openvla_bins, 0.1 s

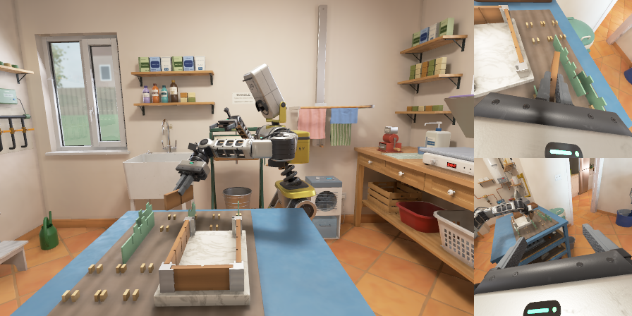R -102 -181 1524, -46 32 -83, -88 -6 46, 110. L -195 111 869, -39 71 -59, -87 -7 49, 11. Base. Camera 403, -2 -99 -17

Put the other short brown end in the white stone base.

128 128 128 128 128 128 255 134 127 123 128 143 130 1 128 128 128
